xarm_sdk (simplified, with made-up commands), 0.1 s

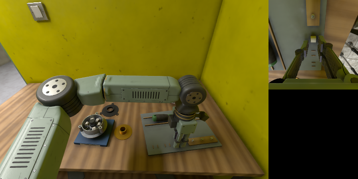R 689 -205 39, 0 0 -100, -91 -41 0, 24. Base. Camera 359 -165 511, 75 30 -58, 33 -94 -6
arm.set_servo_cartesian([689.0, -205.4, 38.6, -179.9, 0.0, -65.7])
arm.set_gripper_position(169)
base.move(0.0, 0.0, 0.0)

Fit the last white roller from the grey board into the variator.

arm.set_servo_cartesian([689.0, -205.4, 38.7, -179.9, 0.0, -65.7])
arm.set_gripper_position(71)
base.move(0.0, -0.1, 0.0)
